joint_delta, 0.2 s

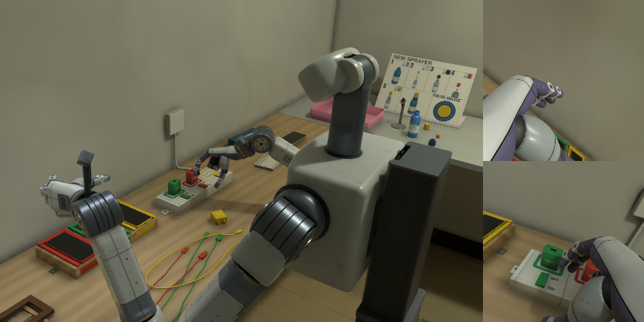R joints 16 41 -8 115 47 -63 34, 568 -243 111, 21 43 -88, 98 -3 21, 68, tips 15 5 124, 24 88 126, 6 89 125, -10 40 66, -21 40 59. L joints 25 29 24 125 60 -82 79, 537 296 345, 47 -86 -21, -86 -50 12, 96, tips 15 12 123, 21 -106 124, 4 -106 125, -13 -107 122, -28 -104 102. Torso joints 655. Base. Camera -273 967 894, 46 -77 -44, -85 -53 5

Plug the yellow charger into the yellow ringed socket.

R505527500460654517384499t500500500m500500500r500500500l500500500 B500500500
